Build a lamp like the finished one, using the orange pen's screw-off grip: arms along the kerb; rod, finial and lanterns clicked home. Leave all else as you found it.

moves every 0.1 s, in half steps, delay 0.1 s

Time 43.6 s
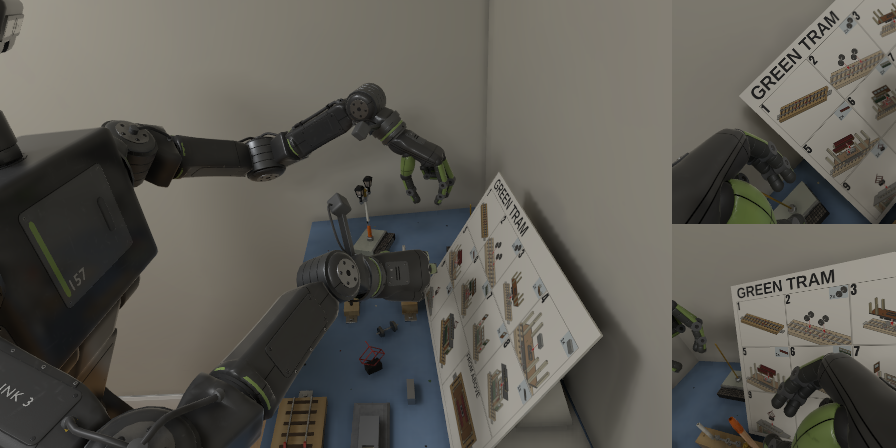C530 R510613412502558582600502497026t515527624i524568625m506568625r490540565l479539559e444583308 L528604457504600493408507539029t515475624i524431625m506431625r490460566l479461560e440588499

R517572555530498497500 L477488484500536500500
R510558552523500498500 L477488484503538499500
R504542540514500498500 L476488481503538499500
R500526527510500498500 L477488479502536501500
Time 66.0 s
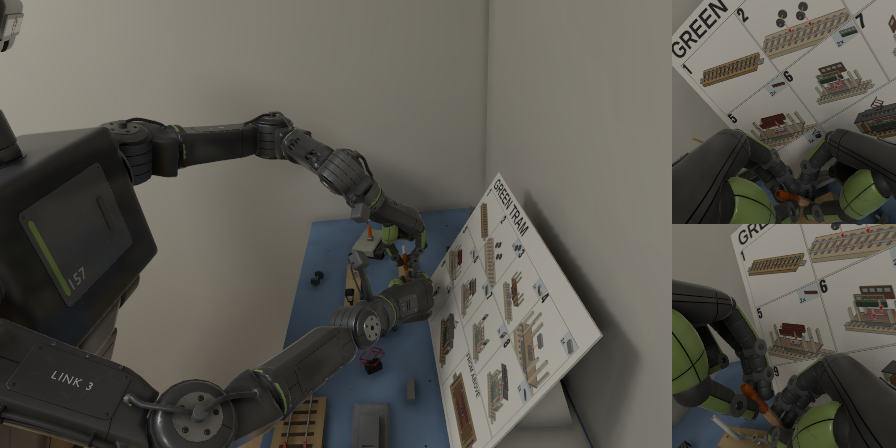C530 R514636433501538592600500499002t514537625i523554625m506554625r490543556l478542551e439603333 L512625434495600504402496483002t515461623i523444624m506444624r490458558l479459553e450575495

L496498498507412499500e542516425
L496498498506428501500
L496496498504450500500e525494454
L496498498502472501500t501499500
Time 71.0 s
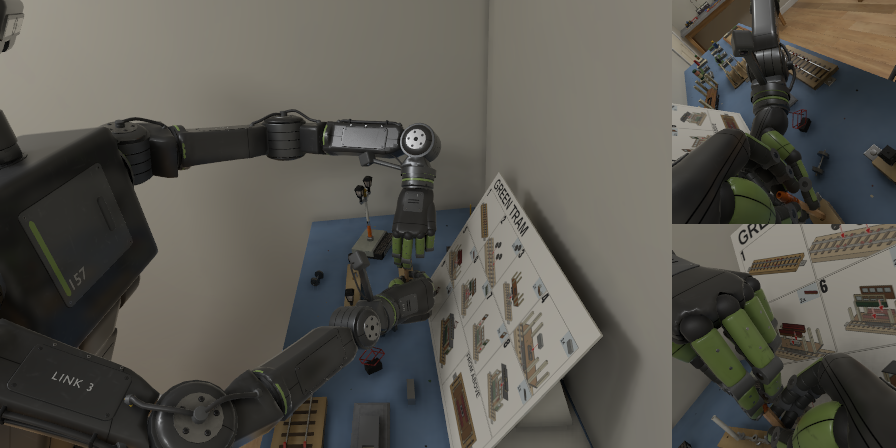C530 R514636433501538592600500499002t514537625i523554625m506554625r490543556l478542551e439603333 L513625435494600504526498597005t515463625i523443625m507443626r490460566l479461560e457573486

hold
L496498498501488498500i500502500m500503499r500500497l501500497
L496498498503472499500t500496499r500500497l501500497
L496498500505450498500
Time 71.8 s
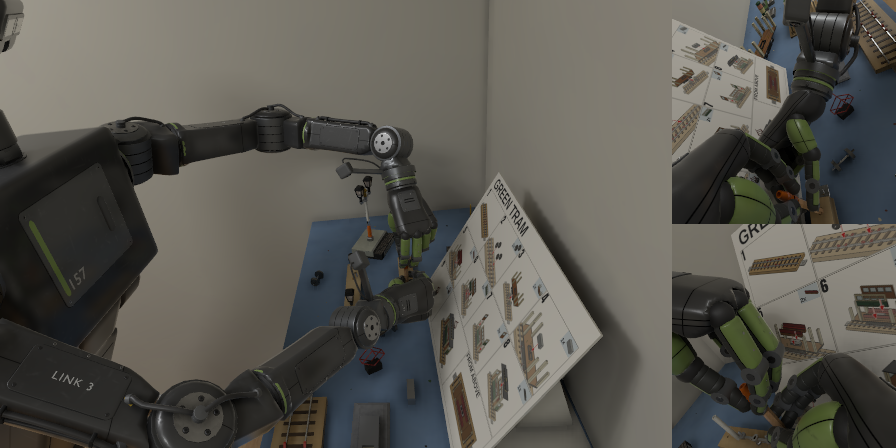C530 R514636433501538592600500499002t514537625i523554625m506554625r490543556l478542551e439603333 L513625436494600506467493594002t515461624i523444624m507445625r491459560l479460554e449571497

L496498496504420496500r499499498
L496498496506420496500
L497498496506418496500
L497498496506418496500
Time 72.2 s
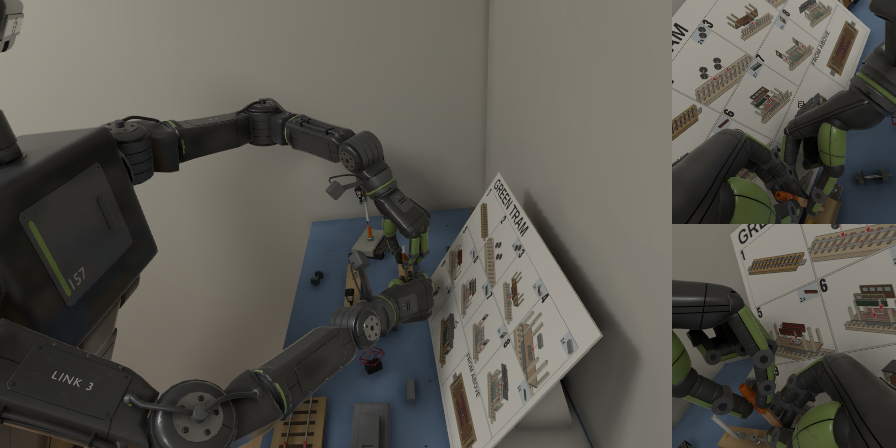C530 R514636433501538592600500499002t515537625i524554624m507553624r490543556l478542551e439603333 L512625435494600506419492558002t515461624i523444624m507444625r490458558l479459553e445569503

L497498496506412496500
L497498496507404495500
L498498495509400496500
L500498496509398496500
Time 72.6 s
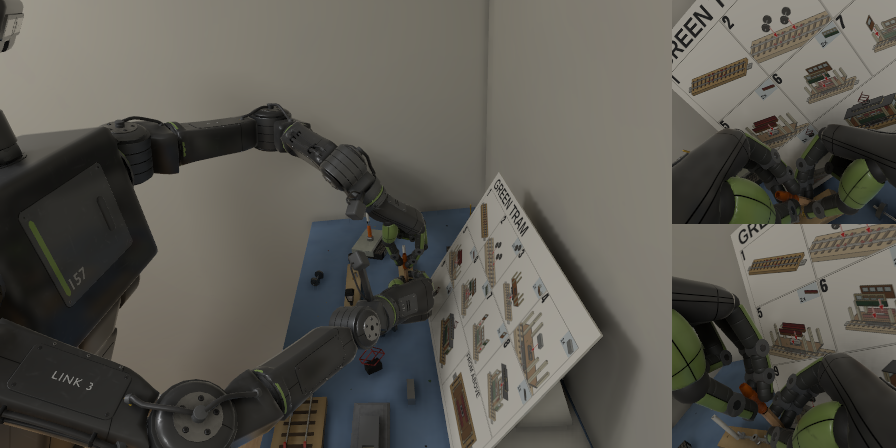C530 R514636433501538592600500499002t515537625i524554624m507553624r490543556l478542551e439603333 L512625434493600505400494494001t515461624i523444624m507444625r490458558l478459553e449570498

L499498497509404496500m499504499e549514424
L497498496508412497500
L497498496507426499500e533510434
L496498498504448500500i500501500e526492453
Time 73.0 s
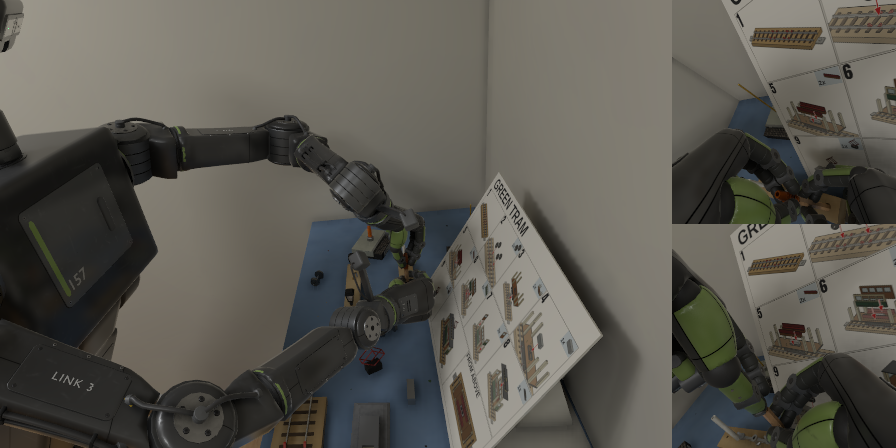C530 R514636433501538592600500499002t515537625i524554624m507553624r490543556l478542551e439603334 L512625434493600505427498431001t515460624i524444624m506445625r490458558l478459553e459574483

Rt501518494i499497499 L496496498504470500500m500503498
L496496500503486499500t499497499
L496498498
Lt498497499
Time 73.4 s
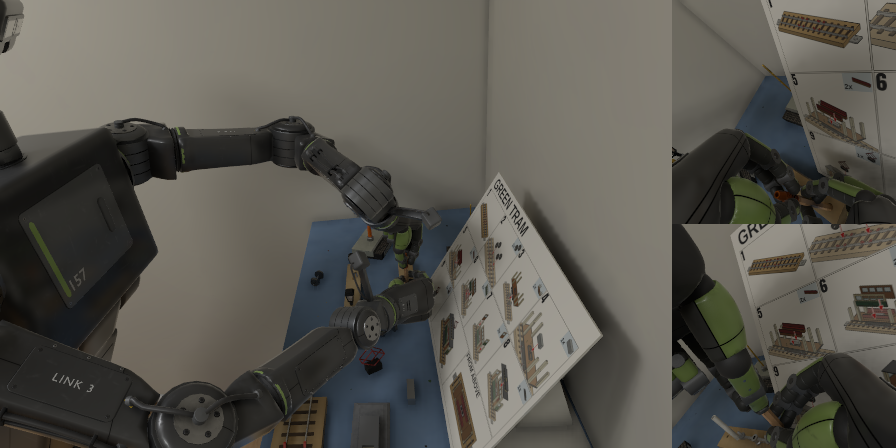C530 R514636433501538592600500499002t515537625i524554625m507553624r490543556l478542551e439603333 L512625434493600505443500418001t515460624i524445625m506445625r490458558l478459553e462573477

hold
L496498498i499502500
hold
L496496498
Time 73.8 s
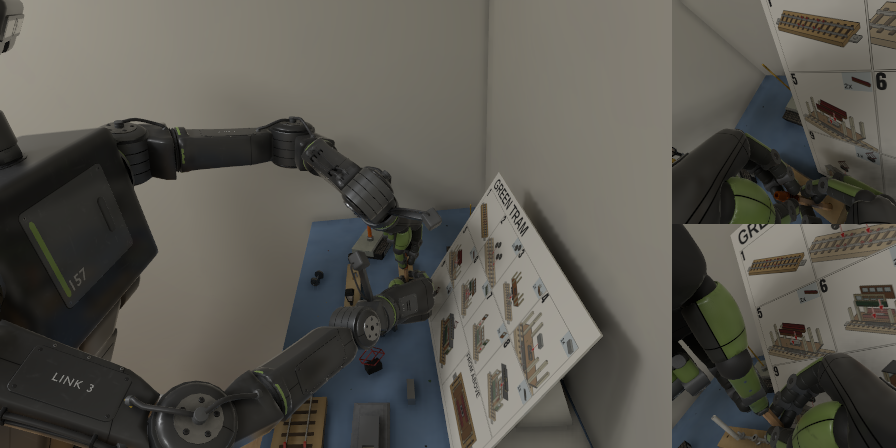C530 R514636433501538592600500499002t515537625i524554625m507553624r490543556l478542551e439603333 L512625434492600505443500418000t515460624i523445625m506445625r490458558l478459553e462573476

L496492498t499498499i500501499e504486497
L498488499i500500499m501502499r500500501e505478498
L498486499t499499500l500500501e505478498
L496490498t499498499m500503499
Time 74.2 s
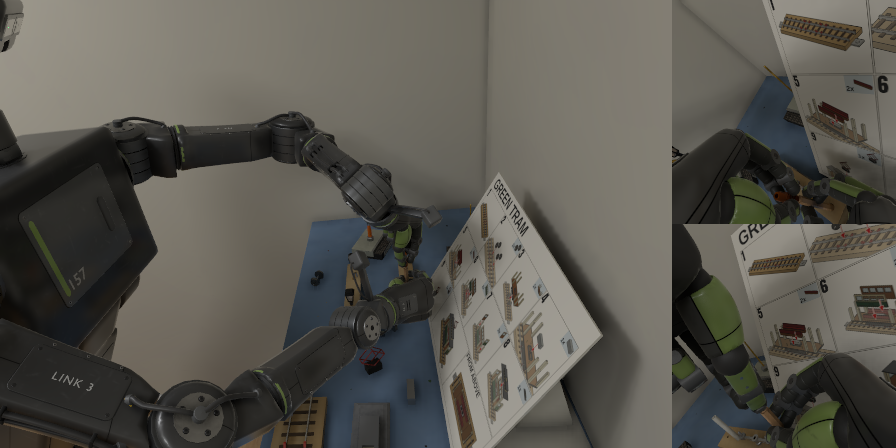C530 R514636433501538592600500499002t515537625i524554625m507553624r490543556l478542551e439603334 L512623434492600505443500418001t515461624i523445624m507444625r490459559l478459554e463570477

Lt499496499i500501500r500500501
hold
Rt502518493
Lr500500499l501500499
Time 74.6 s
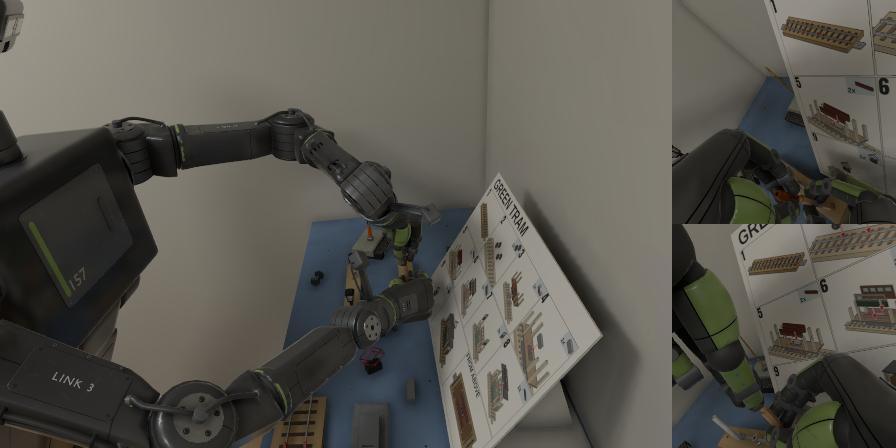C530 R514636433501538592600500499002t515537625i524554625m507553624r490543556l478542551e439603334 L512623434492600505442500418001t515461624i523445624m506445625r490459560l478459554e463569477

Rt501510497i499498500m499494497 L498492499
Rt500501500i500499500m500499500 L498482499e503484499
Rt499498500i500502500m500502500 L504468504500504500500t500497499e503468504
Rt499496500i500504500m500504500 L519458516500508500500l500500501e498464513
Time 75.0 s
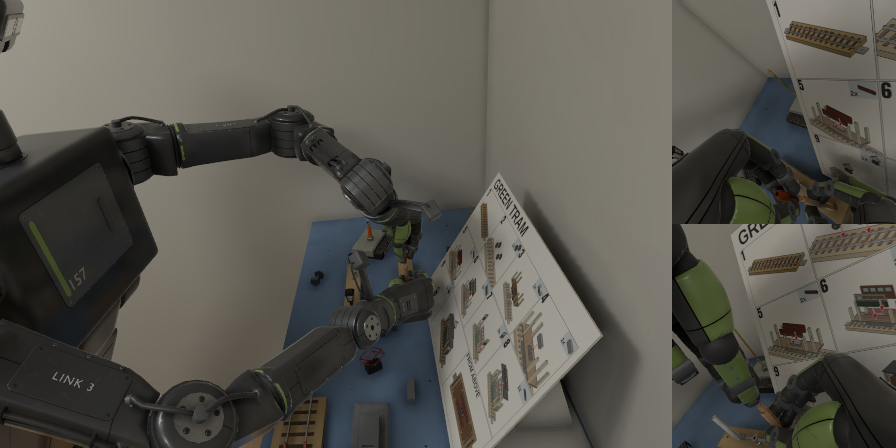C530 R514636433501538592600500499004t516535625i524555625m508554625r490543556l478542551e439603334 L512620434492600505442500418001t515461624i523445624m506445625r490459559l479459553e463568477

R497496496t499492500i501510500m500510500r500499502l500500502 L535454533498512499500t500498499r500500501e495466520
R497492492t500488499i500512500m500515500r500499504 L555456550497518496500
R497486483t500491499m499511500l501498505 L568464561496522496500
R497478479t500496499r500499506l500499503 L575472564496526496500t499496499
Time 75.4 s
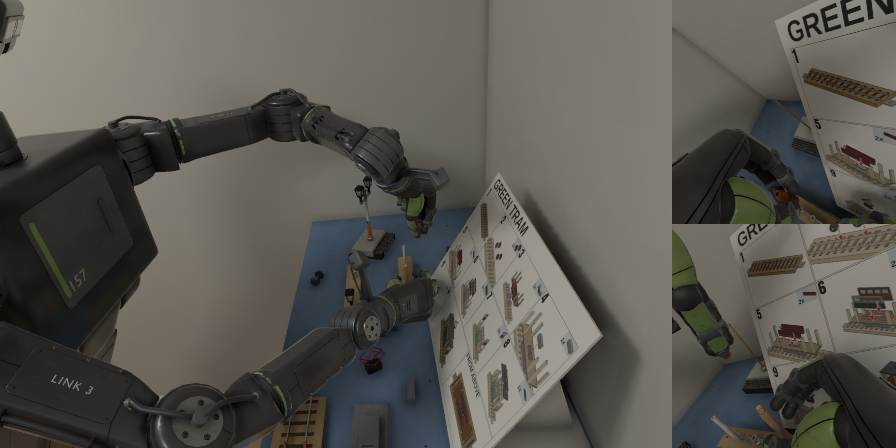C530 R514635432501538592600500499025t515526625i524566625m508567625r490542558l478541553e439604333 L523611443494600505433499425001t515461624i523445624m506445625r490459560l478459554e461560482

R496476469i500502500m499501501r500500504l501497504 L578480568496528496500t499495499r500499499l501500499
R490472457501502498500r500500503 L578486568496528494500
R482472442r500500502l501499503 L576492567496526494500
R470476427502502501500r500500502 L569500559496522496500t499497499
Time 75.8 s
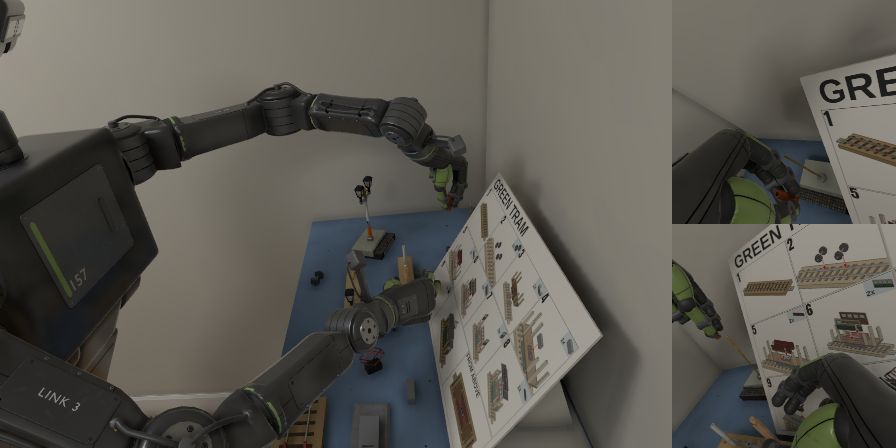C530 R513630424502538592600499498030t515524624i524569625m506570625r490541563l479538558e439603325 L541608458498600502419499441001t515461624i523445624m506445625r490458559l479459554e458559487

R461480413502504501500 L555506547496516496500t499498499m500502499
R455484411503504499500r500499501 L535512529t500499499r500500501l500500501
R452488409503504499500r500499501 L517514515501504498500i500499500m500501499r500501502
R451490411503504499500e436512428 Lt500497499m500502499l500501502
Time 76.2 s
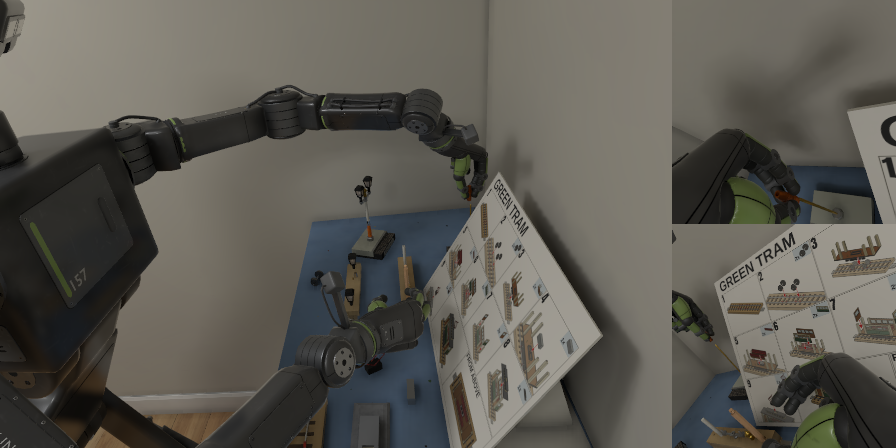C530 R504626406506537593600499494030t515524624i524569625m506569626r490541565l479539559e430606307 L552610468499600500414499449001t515462624i523445624m506445625r490458559l479459554e459561486

R451492411503504499500e431508432 Lt500495499i500501500m500503499l500501501
R449492410503504499500 L498498499499500497500r500500499l500500499
R452492413 L498498499i499502499r500499498
R458492423502502501500
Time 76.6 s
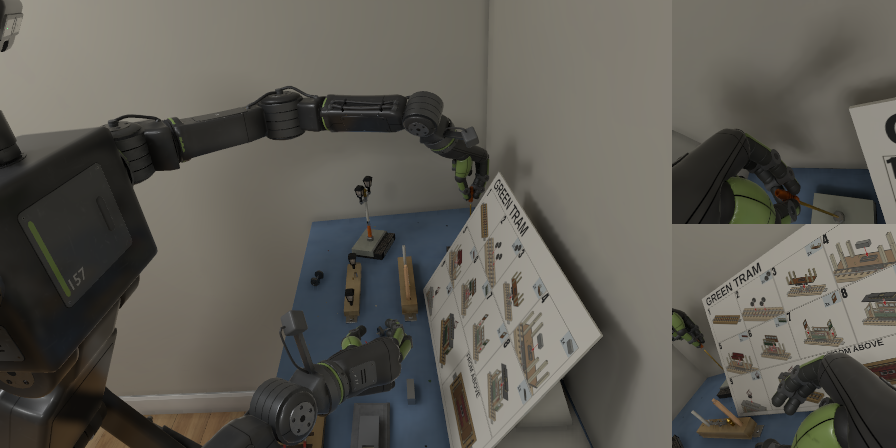C530 R494625386509536593600499491030t515524624i524569625m506569626r490540566l479539559e414608290 L552611468500600500414500450001t515461624i524445625m506445625r490459560l478460554e459561486

R468492439502502501500 Lt499498500m500502499
R477492457 Li500501500
R486496475 Lt499497499
R494496490 Lt500497499i500500501r500500501l501500501
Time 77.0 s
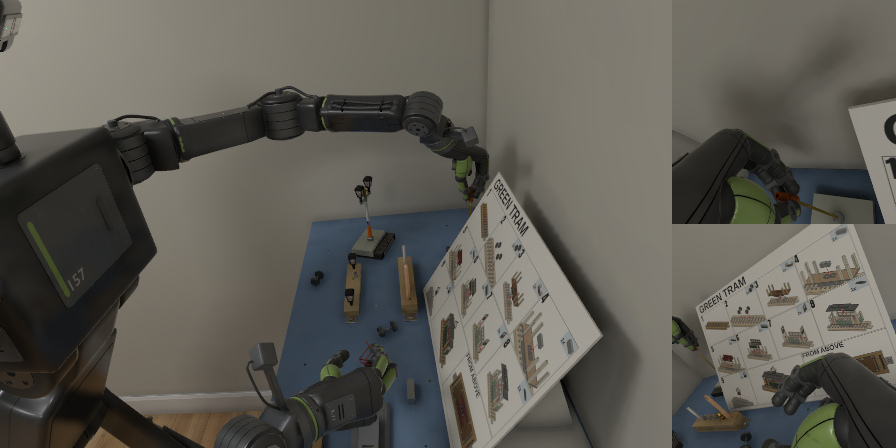C530 R488623373510536593599499489030t515524624i524569625m506569626r490540566l479539559e405602279 L552611468500600500414500450001t515461625i523445624m506445625r490458559l478460554e459561486

Lt500498499m500501499
Lt500499499i500499500r500501502l501500502
Lr500501502l500501502
Lt499500500m500501500r500501502
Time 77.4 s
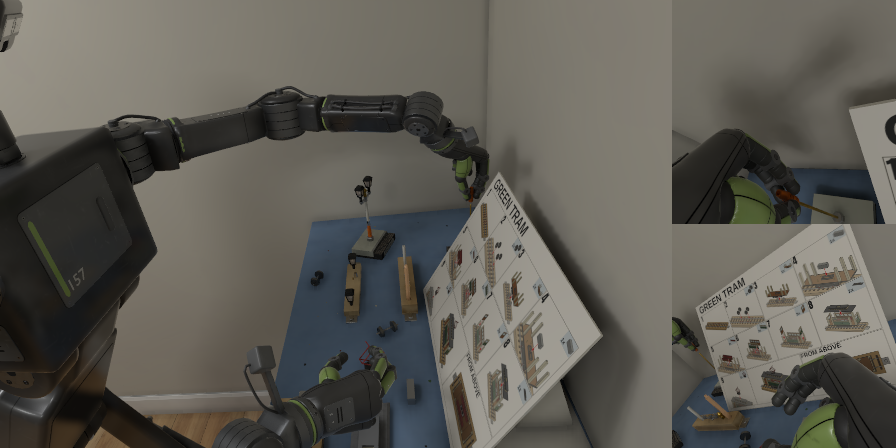C530 R487623373510535593599499490030t515524624i524569625m506569626r490540566l479539559e404601278 L552611468500600500414500450002t515461624i523444625m506444625r490459561l479460555e459561486

Lt500497500i500501500m500502500
Lt500495499m500503499r500500499l500500499
R497500501 L497496501r499499498l500499498
Lt500496499
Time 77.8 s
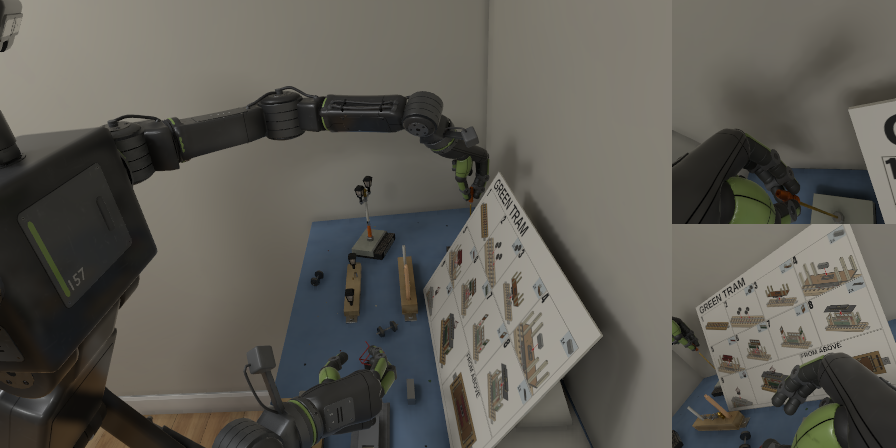C530 R487623373510535593599499490030t515524624i524569625m506569626r490540566l479539559e405601278 L552611468500600500414500450001t515461624i523444625m506445625r490459561l478461556e459561486

R498498499 Lt500498499
Lt499499500r500500501l501500501
Lm500502500
L496500498r500501502l501501502
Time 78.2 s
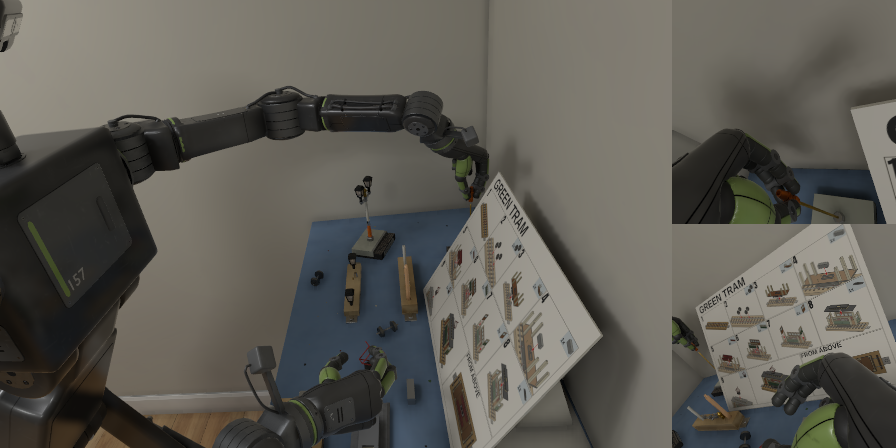C530 R487623373510535593599499490030t515524624i524569625m506569626r490540566l479539559e405601278 L552610468500600500414500450002t515462625i523444625m506445625r490459561l478460555e459561486

L496504500497500496500t500498499i500499500m500501500r500501502
L496508500l500501502
L496508498t500499499r500500502
L496506498t500499500
